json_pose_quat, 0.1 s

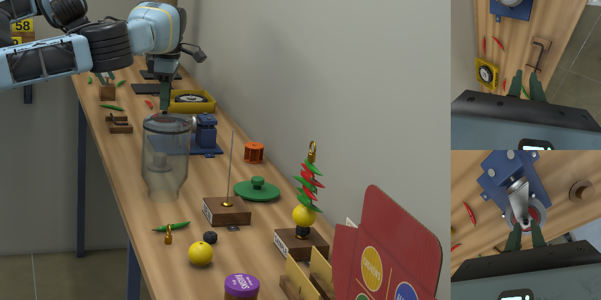R 586 6 113, 0 1 -100, -35 -94 -1, 20. L 464 177 134, 49 0 -87, -87 0 -49, 17. Base. Camera 189 -1761 643, 29 90 -33, 96 -28 8
{"right": {"position": [0.586, 0.006, 0.113], "rotation": [0.007, -0.984, 0.178, 0.000], "gripper": 0.020}, "left": {"position": [0.464, 0.177, 0.134], "rotation": [0.180, -0.685, 0.682, -0.181], "gripper": 0.017}, "base": [0.000, 0.000, 0.000]}

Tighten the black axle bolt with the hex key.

{"left": {"position": [0.463, 0.176, 0.125], "rotation": [0.180, -0.684, 0.684, -0.181]}}
